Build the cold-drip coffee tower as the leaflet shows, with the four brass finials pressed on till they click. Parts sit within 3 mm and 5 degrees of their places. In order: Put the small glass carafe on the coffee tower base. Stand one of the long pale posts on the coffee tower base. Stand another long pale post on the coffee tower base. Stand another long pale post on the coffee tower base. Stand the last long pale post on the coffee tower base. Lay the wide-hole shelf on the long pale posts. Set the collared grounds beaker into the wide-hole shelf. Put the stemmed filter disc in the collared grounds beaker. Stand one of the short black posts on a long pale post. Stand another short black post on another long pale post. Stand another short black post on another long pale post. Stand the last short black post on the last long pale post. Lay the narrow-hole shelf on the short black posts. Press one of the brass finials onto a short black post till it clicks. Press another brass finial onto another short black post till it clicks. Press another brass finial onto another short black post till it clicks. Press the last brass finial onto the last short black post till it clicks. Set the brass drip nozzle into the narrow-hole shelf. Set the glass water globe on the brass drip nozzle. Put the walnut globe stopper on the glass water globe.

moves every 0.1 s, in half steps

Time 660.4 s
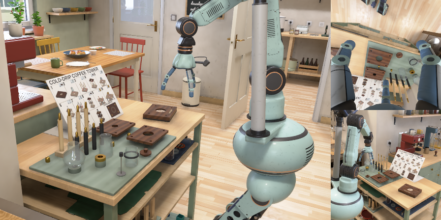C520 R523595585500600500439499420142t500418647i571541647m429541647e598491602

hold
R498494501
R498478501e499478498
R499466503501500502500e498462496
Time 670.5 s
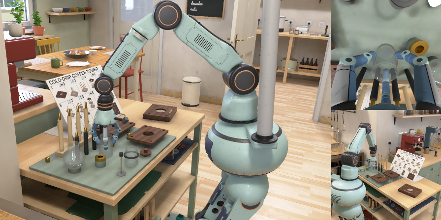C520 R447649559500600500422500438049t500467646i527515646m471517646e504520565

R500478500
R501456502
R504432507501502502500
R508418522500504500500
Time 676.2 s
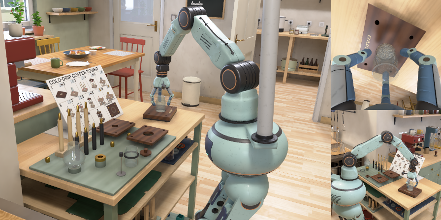C520 R500646695500600500407500538074t500455646i539522646m461522646e533527637

R500470500
R496444495
R491422489500498500500
R477424469500492500500
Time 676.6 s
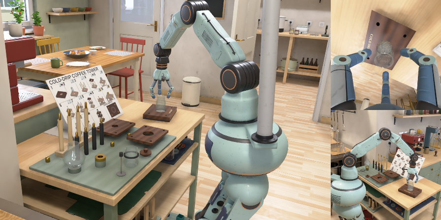C520 R499633693499600500407499536074t500455646i539522646m461522646e534521633

R454446444499482498500
R440468427499476498500
R435478421500476500500
R436480418500476500500
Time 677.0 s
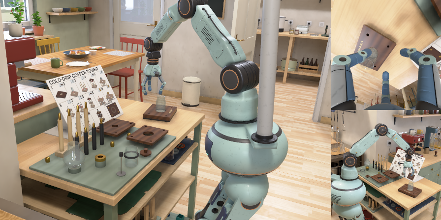C520 R486626677500600501402500520074t500455646i539522646m461522646e531513622

R434480417499476498500
R433480418497476500500
R433482418498476501500
R434482420498476501500
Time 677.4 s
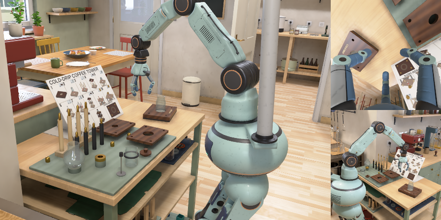C520 R471622659500600501400500502074t500455646i539522646m461522646e526510612

R437480420498476501500
R435480421500474500500
R435480421500476500500
R434482420498476501500
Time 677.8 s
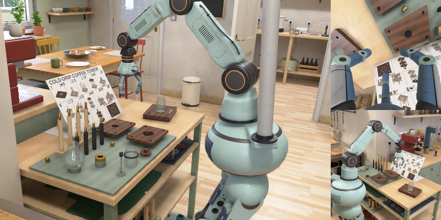C520 R457617641500600501401500483074t500455646i539522646m461522646e521509603

R434482420498476501500
R434482420498476501500
R436480418499476498500
R433480418500476500500
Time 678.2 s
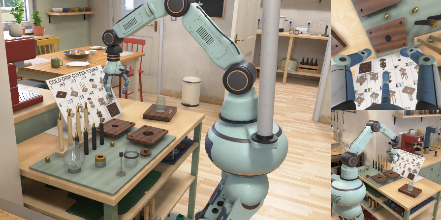C520 R443613623501600501406501465074t500455646i539522646m461522646e516511595

R433480418498476501500
R435482421498476501500
R435482421498476501500
R438484424500476500500
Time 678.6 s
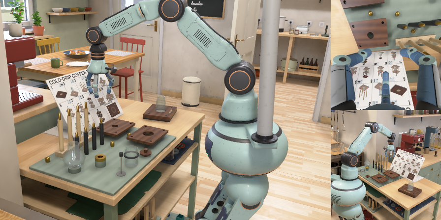C520 R429609605500600500414500449074t500455646i539522646m461522646e509515588

R442488429500478500500
R453496440498482501500
R464504457498488501500
R477510472498492501500
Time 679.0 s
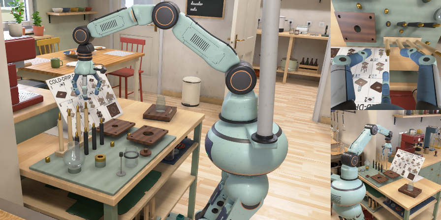C520 R420609593500600500421500439074t500455646i539522646m461522646e503522582

R491516489
R499514498
R501510502
hold
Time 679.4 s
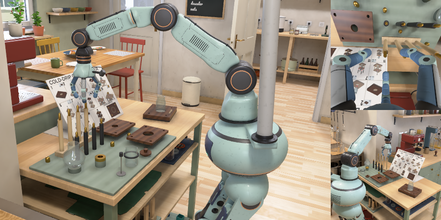C520 R419611593500600500421500438074t500455646i539522646m461522646e502523582

hold
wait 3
R498518501t500505500i495497500m505497500
R500538503t500511500i490494500m510494500
R500556503t500511500i490494500m511494500
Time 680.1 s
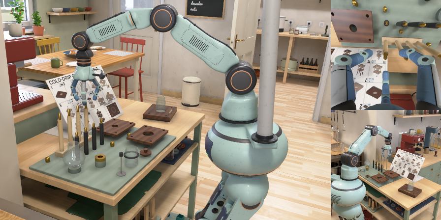C520 R419615593500600500421500438065t500460646i535520647m465520647e501525582

R498564501t500511500i490494500m511494500
R500562500t500511500i490495500m510495500
R500550500t500506499i491495498m508496498
R500534500t500502500i497498500m503498500
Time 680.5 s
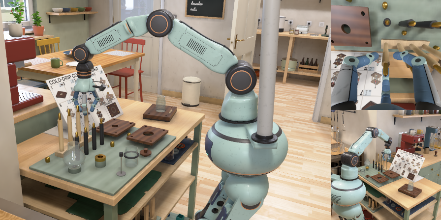C520 R419628593500600500421500438037t500473646i523513646m477513646e498530583

R500522500t500506498i492495497m508495497
R500512500t500515494i482490491m518489491
Rt500501500i497499499m503499499
Rt500505499i493496497m507496497
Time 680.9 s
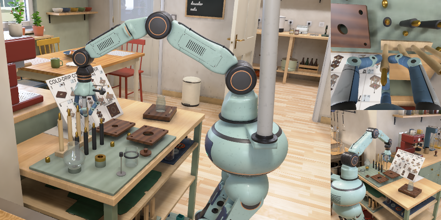C520 R419631593500600500421500438015t500481643i512507642m488507642e497531583

Rt500492504i511506505m489507505
Rt500495503i509505504m491505504
Rt500499501i502501502m498501502
Rt500514495i483490492m517490492
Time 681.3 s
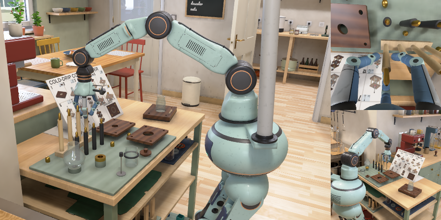C520 R419631593500600500421500438030t500476646i520511646m480511646e497531583

Rt500504500i497499501m502499501
Rt500507501i496498502m503498502
Rt500506497i493496496m507496496
Rt500519490i476486484m524486484
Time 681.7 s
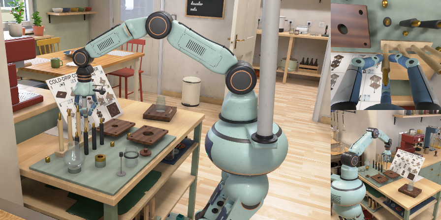C520 R419631593500600500421500438014t500484646i513508646m487508646e497531583

R500498500t500523485i471483476m530483476
R500480500i472484478m528484478
R504460502i473485479
R521446516500502500500t500522487
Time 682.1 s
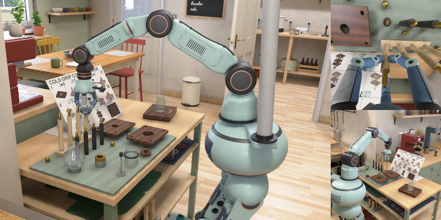C520 R419627593500600500421500438011t500485644i511506644m488507644e498529583

R541440534500506500500
R562456550500508500500
R575480563502510499500
R580492569500512497500
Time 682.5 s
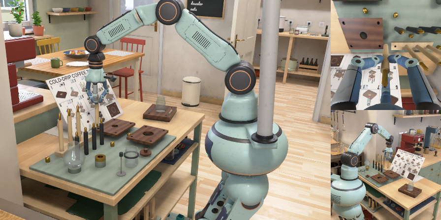C520 R431618604499600500418499443011t500486644i511506644m488507644e508516587

R580496569499512498500
R580496569500512500500
R580496569502514499500
R580496569500514497500
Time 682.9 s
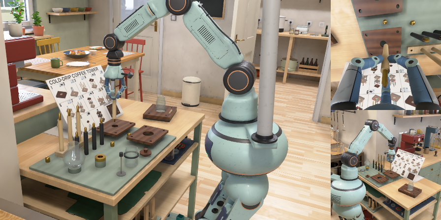C520 R449617619499600500413499451011t500486644i511506644m488507644e518508592

R578496570500514497500
R577496572502514499500
R578496573500514500500
R575496573500514500500
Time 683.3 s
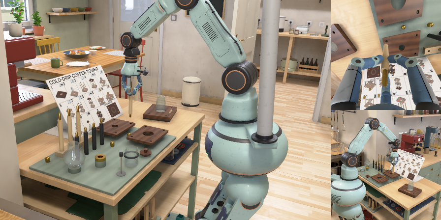C520 R466616635499600500408499461011t500486644i511506644m488507644e527503598

R576498574500516497500
R574496574502516499500
R574496574502516499500
R572496575502518499500
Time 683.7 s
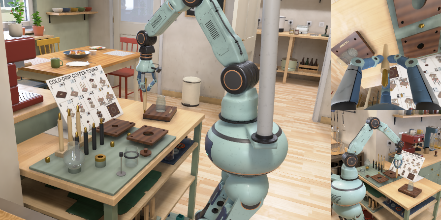C520 R482615652499600500404499472011t500486644i511506644m488507644e534501604

R571498577502518499500
R567498579502518499500
R567496582499520498500
R566496583500522500500
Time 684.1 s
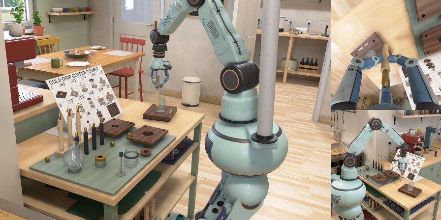C520 R497615669500600499401500486011t500486644i511506644m488507644e539501612

R564496587502524499500
R558498590502526499500
R552500592502528499500
R542504589502528499500
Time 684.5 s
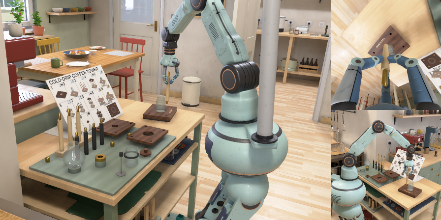C520 R510614689500600500400500506011t500486644i511506644m488507644e544506623

R533508587502530499500
R523512579502530499500
R514520564502526499500
R507532541501516502500
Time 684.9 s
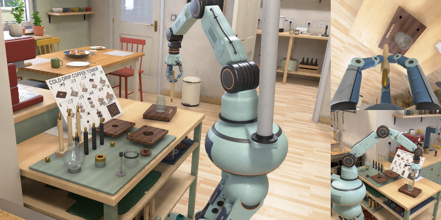C520 R515617706500600499404501527011t500486644i511506644m488507644e545515634

R504540520m527483478
R499534506
R498522501502500499500
R500510500
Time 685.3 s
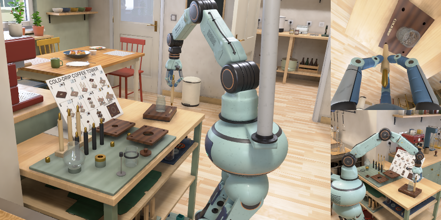C520 R516624708500600500404500530011t500485644i511506644m488507644e544519638

R500504500
hold
hold
hold
R500508500
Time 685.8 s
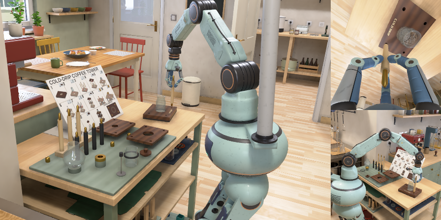C520 R516625708500600500404500530011t500485644i511506644m488507644e544520638

R500514500
R500516500
R500514500
R499516498
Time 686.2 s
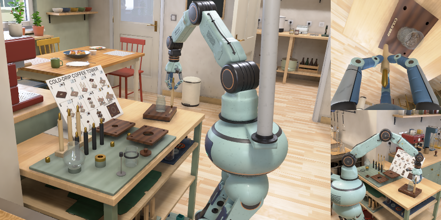C520 R516628708500600500404500530011t500485644i511506644m488507644e544521639

R499518498
R500518500
R500514500
R500508500
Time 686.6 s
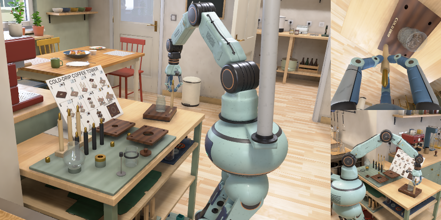C520 R516632708500600500404500530011t500485644i511506644m488507644e543523640

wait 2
Rt500512494i486491491m515491491
Rt500499500i499500500m501500500
Rt500498500i502501500m498501500
Rt500496500i503502500m497502500
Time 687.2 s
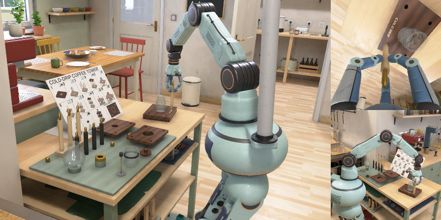C520 R516632708500600500404500530015t500483645i512507645m487507645e543523640

Rt500494500i507504500m494503500
Rt500492501i508505501m493504501
Rt500495502i506504502
Rm497502501
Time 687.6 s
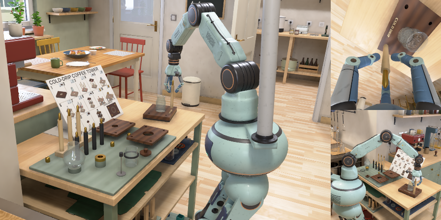C520 R516632708500600500404500530031t500476646i520512645m480511645e543523640

R500488500i502501501m498501501
R500470500m499501501
R499444498
R497420497
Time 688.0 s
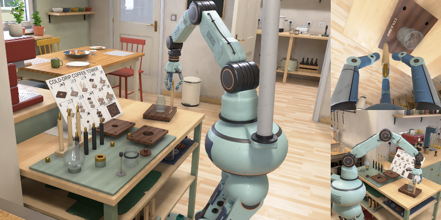C520 R516626708500600500404500530033t500475647i521513646m479512646e544520638

R485418481500496500500
R464440452500488500500
R444466432500482500500
R435484421500480500500
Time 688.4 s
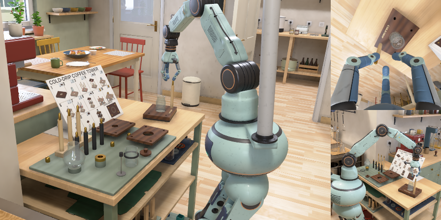C520 R508612699500600501402500522034t500475647i522513646m478512647e543511628

R434494420497480500500
R433496418497480500500
R433498418500480500500
R434498417500480500500
